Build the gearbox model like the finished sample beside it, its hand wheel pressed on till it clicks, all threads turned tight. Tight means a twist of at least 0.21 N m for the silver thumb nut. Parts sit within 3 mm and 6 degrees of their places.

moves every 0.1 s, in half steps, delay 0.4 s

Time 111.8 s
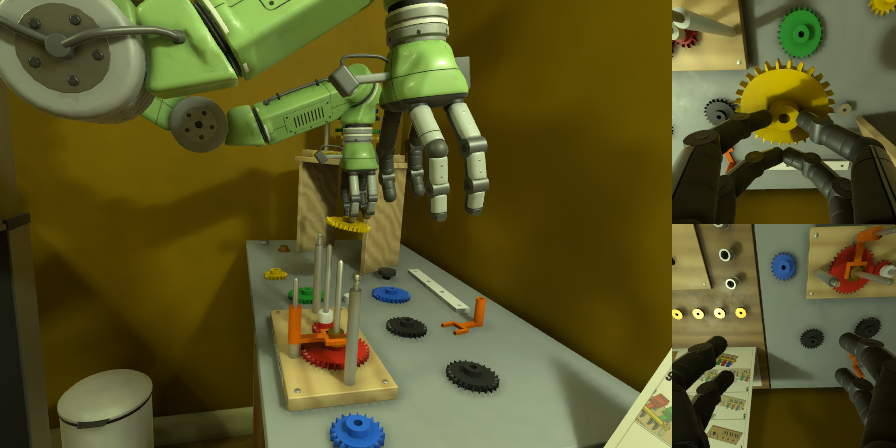C511 R523510352516599504476500597100t518442646i518558646m482558646r482442646e446485334 L513532450507600502481499598020t519518646i518482646m482494642r482506642e436492432

L479486389500506488500
L473490390499506486500
L474498397499506486500
L476504405500506488500e482516483
L479512424499504490500
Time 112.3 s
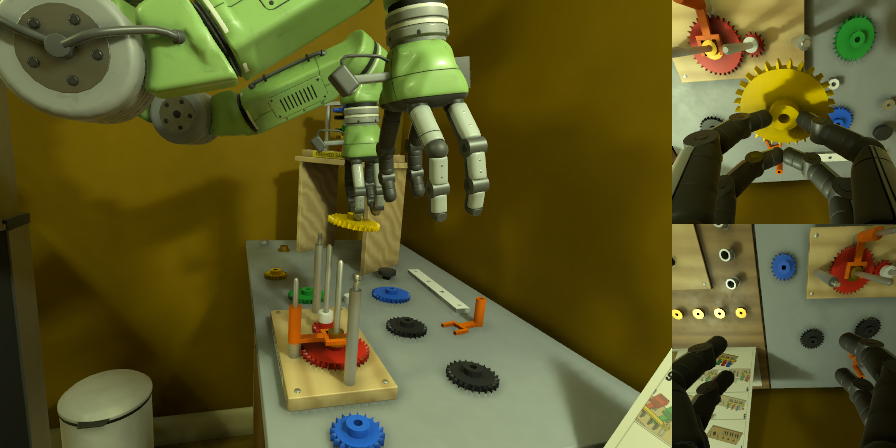C511 R523510352516599504476500597100t518442646i518558646m482558646r482442646e446485334 L513526420512599503486499599020t519518646i518482646m482494642r482506642e433490424

L485518443500504493500
L489520466
L495520485
L497512494498500499500
hold
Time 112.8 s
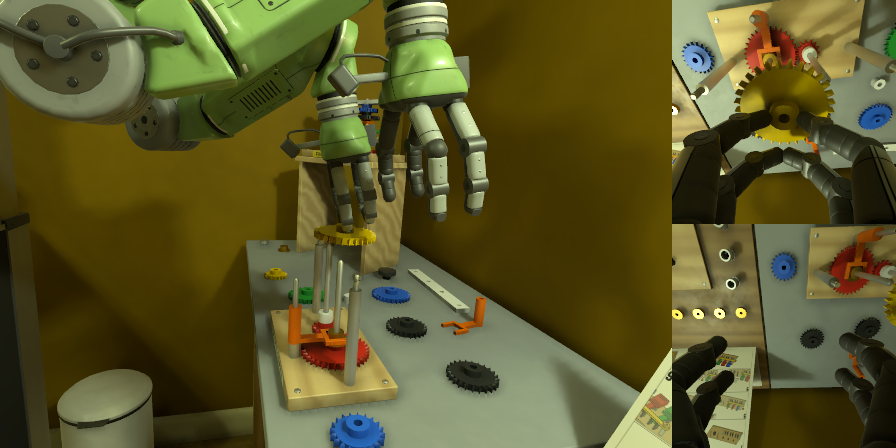C511 R523510352516599504476500597100t518442646i518558646m482558646r482442646e446485334 L507527392525597503491499600020t519518646i518482646m482494642r482506642e426494419

hold
hold
hold
hold
L498500503
